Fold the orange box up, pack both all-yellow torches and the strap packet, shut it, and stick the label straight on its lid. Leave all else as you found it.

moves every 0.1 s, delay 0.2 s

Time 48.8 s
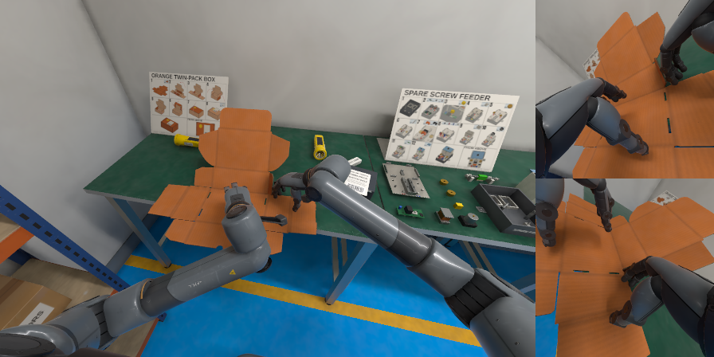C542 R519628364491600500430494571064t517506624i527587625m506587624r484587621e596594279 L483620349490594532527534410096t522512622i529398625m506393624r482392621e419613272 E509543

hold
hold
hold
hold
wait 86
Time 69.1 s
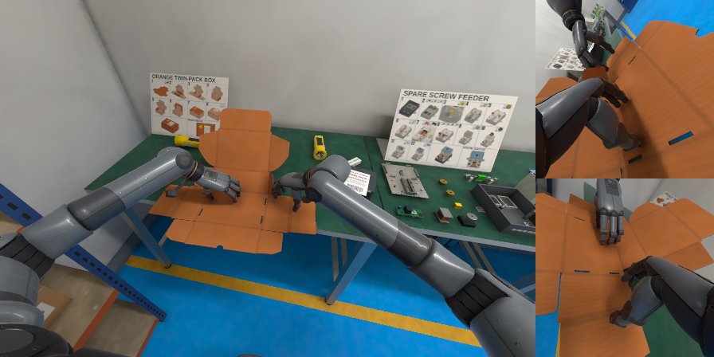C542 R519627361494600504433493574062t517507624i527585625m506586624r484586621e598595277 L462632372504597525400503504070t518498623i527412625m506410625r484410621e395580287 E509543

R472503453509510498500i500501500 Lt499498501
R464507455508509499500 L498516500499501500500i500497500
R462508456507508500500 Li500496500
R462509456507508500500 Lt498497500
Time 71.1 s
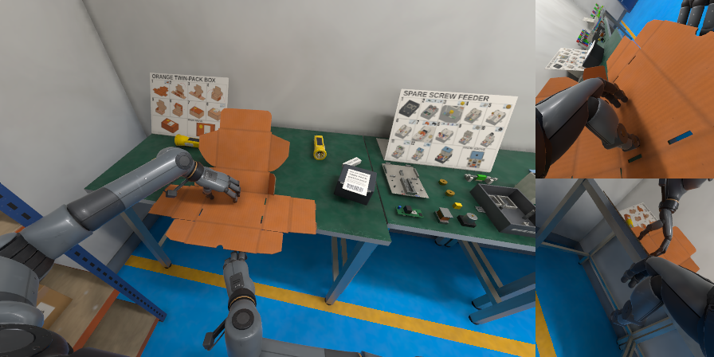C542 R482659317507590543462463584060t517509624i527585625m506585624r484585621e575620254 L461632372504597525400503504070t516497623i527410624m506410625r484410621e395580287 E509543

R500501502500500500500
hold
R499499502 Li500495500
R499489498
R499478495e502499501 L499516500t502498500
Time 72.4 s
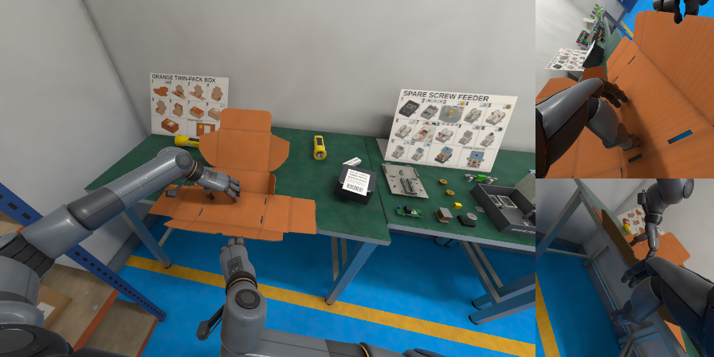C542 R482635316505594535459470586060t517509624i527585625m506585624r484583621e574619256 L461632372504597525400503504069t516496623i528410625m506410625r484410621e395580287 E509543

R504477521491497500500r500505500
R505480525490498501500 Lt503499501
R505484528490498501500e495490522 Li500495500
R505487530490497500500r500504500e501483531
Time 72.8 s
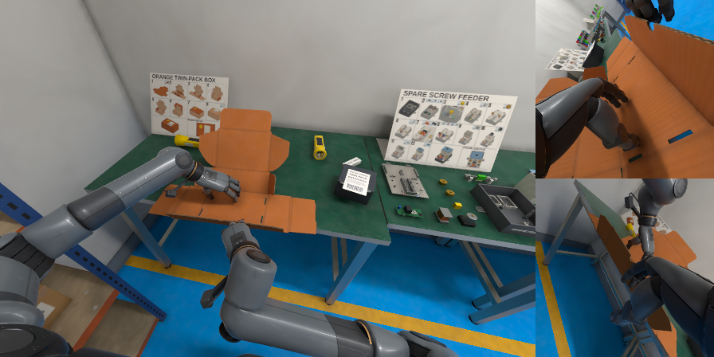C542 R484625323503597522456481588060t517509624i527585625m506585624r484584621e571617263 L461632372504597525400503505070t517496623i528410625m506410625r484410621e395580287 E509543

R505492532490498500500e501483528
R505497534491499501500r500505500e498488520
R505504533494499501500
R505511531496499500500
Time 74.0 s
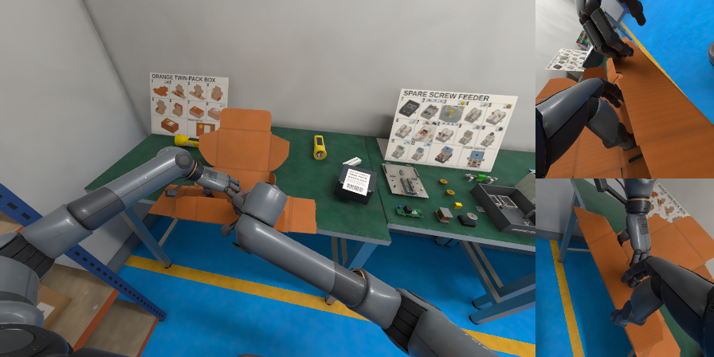C542 R486620339501600506452495588060t517509624i527585625m506585624r484588621e570609276 L461632372505597525400503505070t517496623i527410625m506410625r484410621e395580287 E509543

R496505476506502499500r500501500
R496509477507502499500r500499500
R495512478507502499500r500497500e503510481
R495513481507502499500r500496500e502510481 Lt502501500i500496500
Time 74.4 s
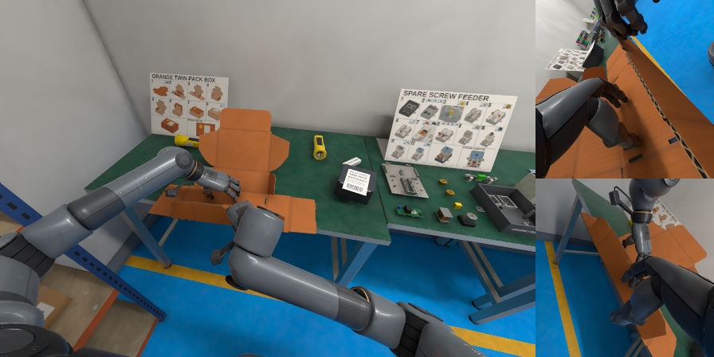C542 R485621328502599517455486588060t517509624i527585625m506585624r484590621e572613270 L461632372504597525400503505070t517496624i527410625m506410625r484410621e395580287 E509543

R497509489504501500500r500496500 Lt501496500i500501500m500501500
R499505498501500500500 Lt500491500i500504500m500502500
Lt501488500i500506500m500503500
Lt501489500i500505500
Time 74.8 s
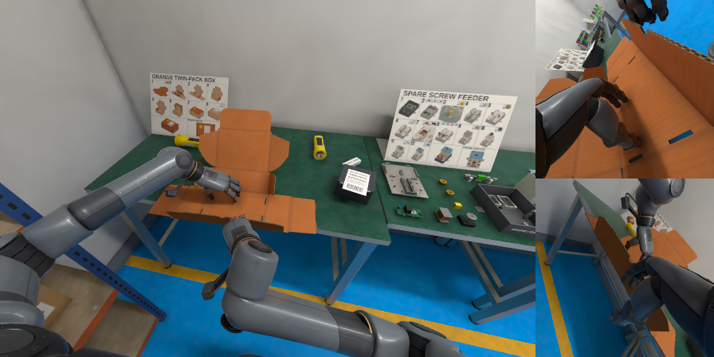C542 R484625322503597524456480588060t517509624i527585625m506585624r484586621e573616265 L461632372504597525400503504069t516497624i527411625m506412625r484410621e395580287 E509543

Lt501492500i500504500m500500499
Lt501494500i500503500m500499500
R500501504 Lt501496500i500502500m500498500
hold
R499501504 Lt501497501
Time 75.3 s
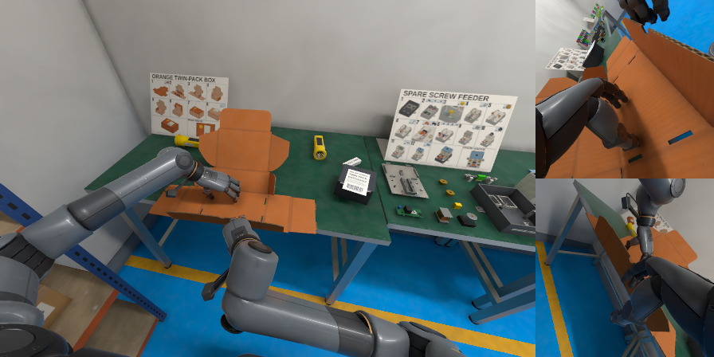C542 R484625322503597524456480588060t517509624i527585625m506585624r484585621e573616265 L461632372504597525400503504069t516497623i527411624m506412624r484410621e395580287 E509543

Li500501501m500499500
R500502503 Lt501498501
hold
R508503502498498499500t500494500i501506500m500506500r499507500
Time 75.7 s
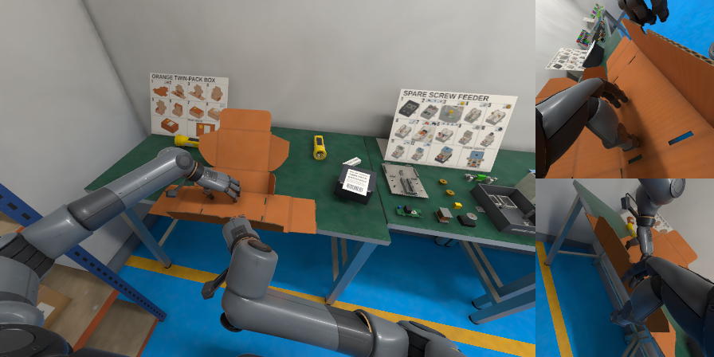C542 R483625322503597524456480588060t517509624i527585625m506585624r484585621e572616265 L461632372504597525400503504070t516497624i527411625m506411624r484410621e395580287 E509543

R522505501495495497500t500492500i501507500m500508500r499509500
R533506501494492496500r499509500 L499515500t501497500
R536506501493491496500i500503500m500503500 Lt501496500i500501500
R535508499493492496500r500503500
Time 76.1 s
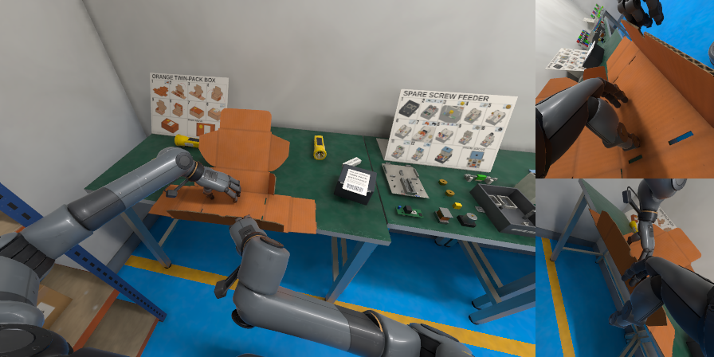C542 R492626322505598519450486585073t517502624i528591625m506592624r483593621e580615263 L462632372504597525400504504070t516497624i527411625m506411624r484410621e395580287 E509543

R533510498494492496500r500501500 L498514500t501496500
R529515495495493496500 Lt501497500
R525522491496493497500r500499500 L499513500i500501500
R517520492497495498500r500498500 Lt501498501i500500501
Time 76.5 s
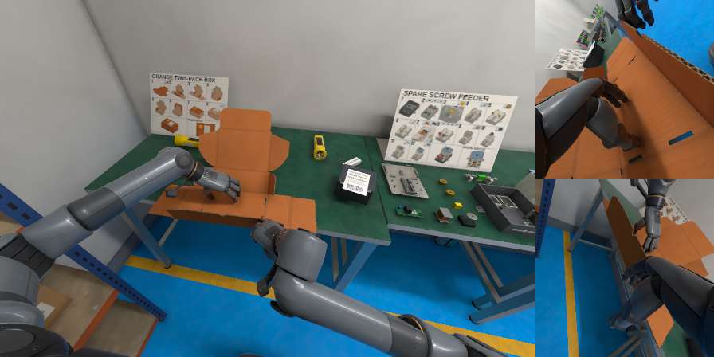C542 R508631319509599511438497578075t517501624i528592625m506593624r483595621e594611257 L461632372505597525400504504070t516497623i527411625m506411624r484410621e395580287 E509543

R508510497498498499500
Rr500498500
L498513500i500499499
Lt501495500i500501499
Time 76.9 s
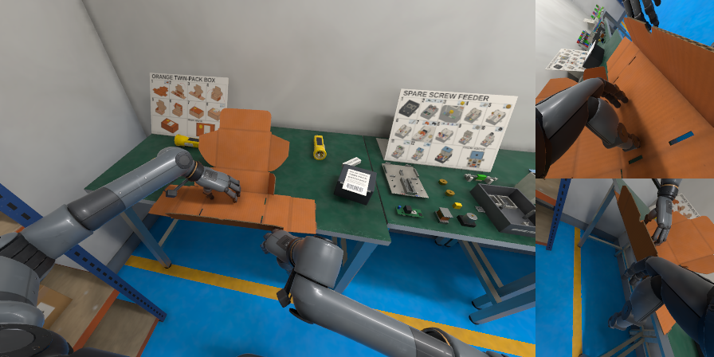C542 R512635316510599509435499576075t517500624i528592625m506592624r483593621e599610253 L462632372505597525400504504070t516497624i527412625m506411624r484410621e395580287 E509543

R502497506 Lt501491500i500504500m500502500
R505490513e504493511 Lt501492500i500503500m500501500
R509487519500499500500 Lt501494501i500502501
R512490521 Lt501496500m500499500
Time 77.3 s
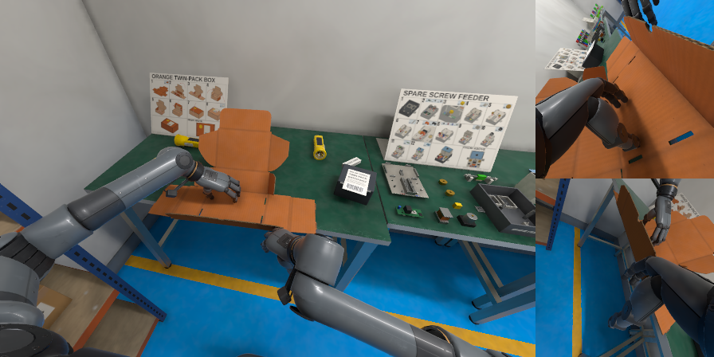C542 R513632320510599509435499576075t517500624i528592625m506592624r483593621e600608255 L461632372504597525400503504069t516497623i527410624m506412625r484410621e395580287 E509543

R513494522499498500500 Lt501497500i500502500
R513496524499498500500 Li500501500
R511497525499498500500 Lt501498500
R508497526500498500500 Lt501498501
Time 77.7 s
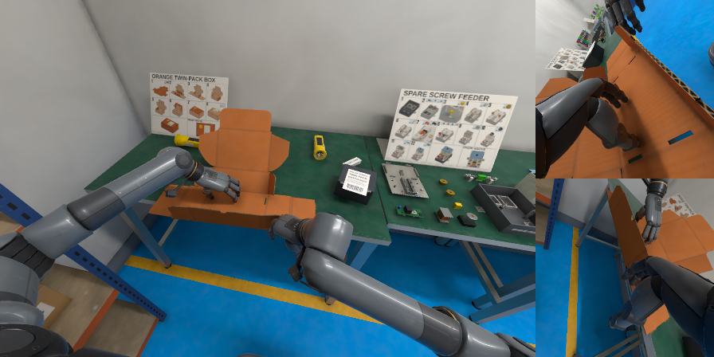C542 R519629329510599509433500574075t517500624i528592625m506592624r483592621e602604259 L461632372504597525400503504070t516497623i527411624m506411624r484410621e395580287 E509543

R504497527500498501500 Lm500499500
R501497527499498501500
R497498526499498501500
R491498526499497501500
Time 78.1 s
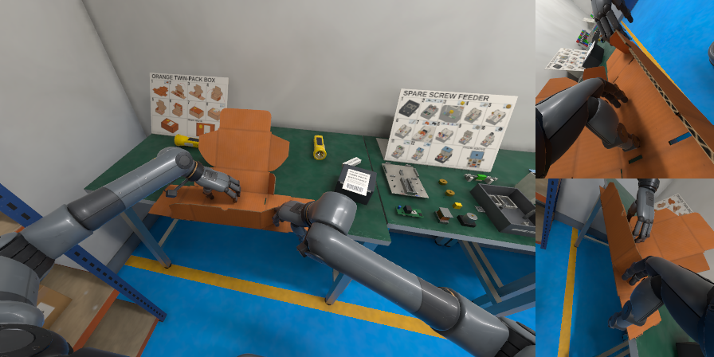C542 R520627339508599509430500572074t517500624i528592625m506590625r483592621e602601265 L461632372504597525400503504071t516498623i527411624m506410624r484410621e395580287 E509543

R485499523499497500500m500503500 Li500499500
R482500520499497500500m500503500
R479501515499497501500
R476501511499496501500 Lt501498500
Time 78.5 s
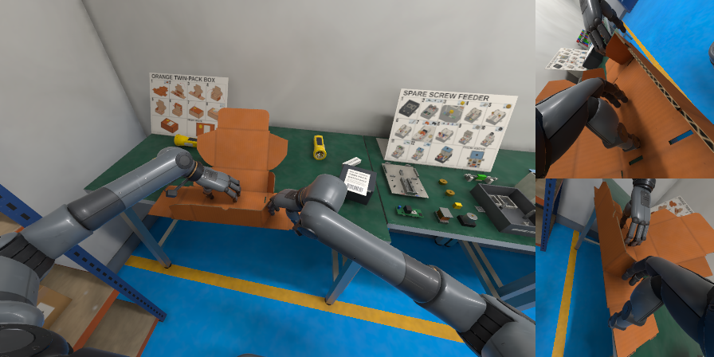C542 R514626348507599508427500568075t517500624i528592625m506593625r483592621e596599273 L461632372504597525400503504071t516498624i527411624m506410624r484410621e395580287 E509543

R475502506499496501500m500499500
R475503500498497501500m500499500
R476504494499498501500
R477504490499498501500
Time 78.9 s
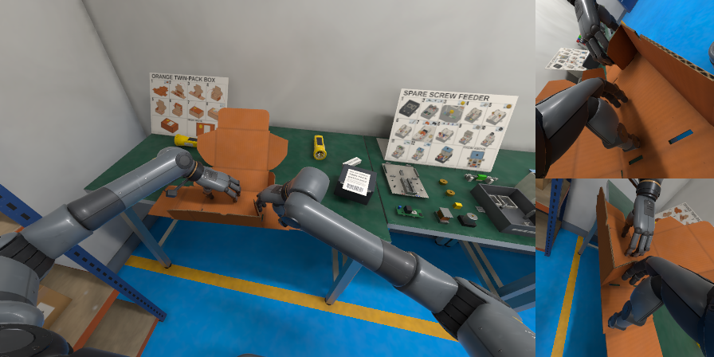C542 R503627349505600506424500565075t517500624i528592625m506593625r483592621e589599279 L461632372504597525400503504071t516498623i527411624m506410624r484410621e395580287 E509543

Ri500501499
R505500506500500500500
R518498512501502500500
R523499511501502499500i500501500
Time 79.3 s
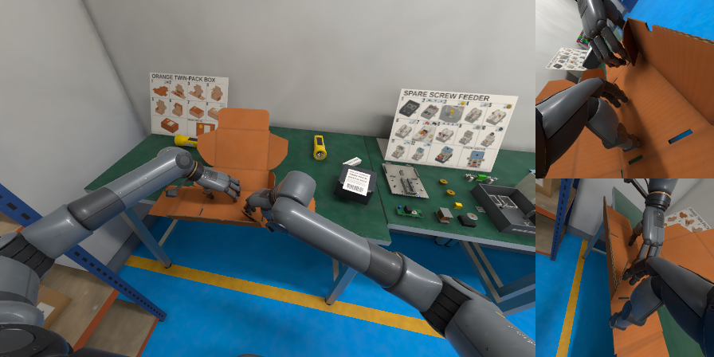C542 R500627347504600506423500564075t517500624i528592624m506593625r483592621e587600279 L462632372504597525400503504071t516497623i527410624m506410624r484410621e395580287 E509543

R524500505501503499500
R524500500501504499500
R523501495501504498500
R522502491500503498500i500499501
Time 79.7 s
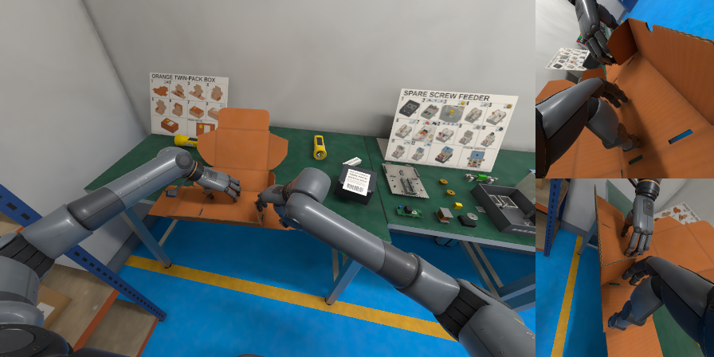C542 R510626349506600508426499567076t517500624i528593624m506593625r483592621e593599276 L461632372504597525400503504071t516498623i527411624m506410624r484410621e395580287 E509543

R517501492500502499500
Ri500499500
hold
hold
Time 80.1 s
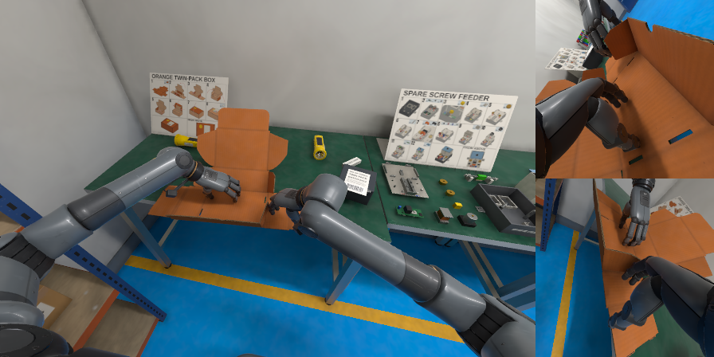C542 R518626346507599508428499570076t517500624i528592625m506593625r483592621e598600271 L461632372504597525400503504071t516498623i527411624m506410624r484410621e395580287 E509543

hold
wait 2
R500502501
hold
hold
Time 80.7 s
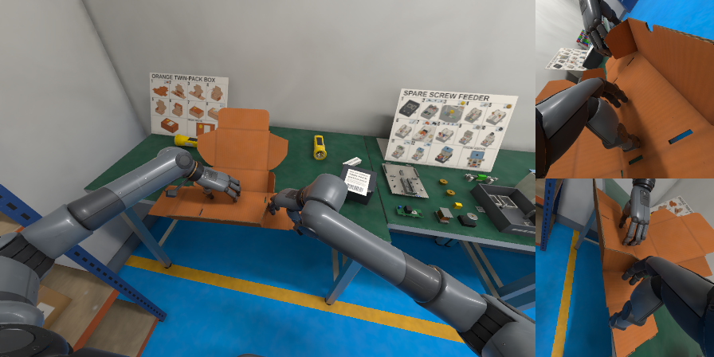C542 R518626346508599508428500570075t517500624i528592625m506593625r483592621e598600271 L461632372504597525400503504071t516498623i527411624m506410624r484410621e395580287 E509543

hold
R500504482509499496500t500501500i500499500r500498500
R501507463519499493500t500506501i500495501m500498500r501494500
R501514457523501493500t500501500i500497500r500498500
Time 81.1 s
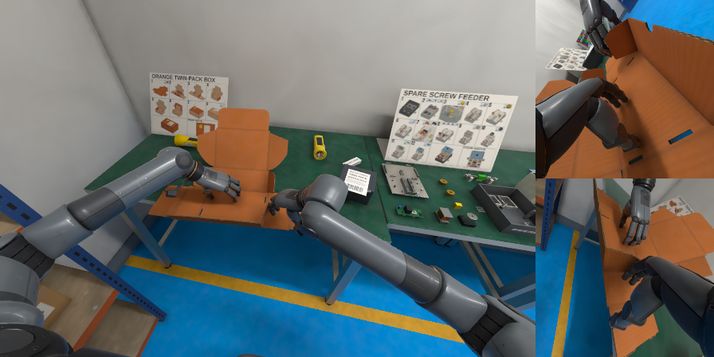C542 R518627343510599514428498569075t517501624i528592625m506593625r483592621e600601268 L462632372504597525400503504071t516498623i527411624m506410624r484410621e395580286 E509543

R501522462522503493500t500503500i500495500m500495500r500495500
R500531472519504494500t500501499m500495500
R499537481514503496500i500497500m500495500
R498539492508502498500t500503500
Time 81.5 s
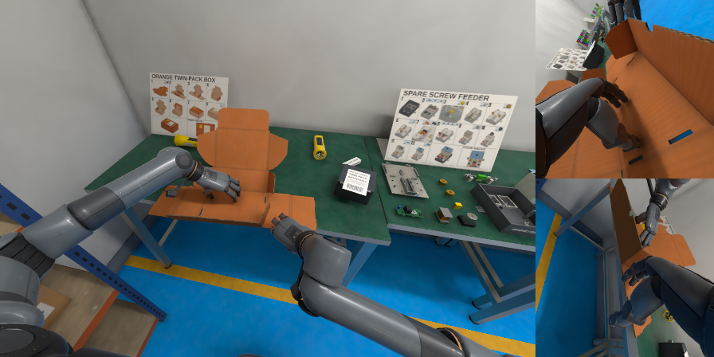C542 R519637326521586546429481568066t517505624i527586625m506588625r484586621e603609247 L461632372504597525400503504071t516498623i527411624m506410624r484410621e395580287 E509543

R497537503t500506500i500496500
R497529511t501518499i499490499m500495499
R499521515t500501500i500499500m500499500
R500515517t500497500i500503500e497501511
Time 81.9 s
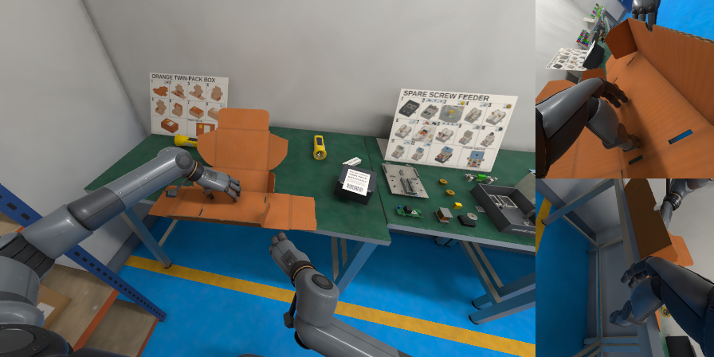C542 R518650327523584550430479568055t517512624i527581625m506585624r484586621e599613239 L461632372504597525400503504071t516498623i527411624m506410624r484410621e395580287 E509543

R500513518
R500513518i500503500m500501500
R501510516
R507497509
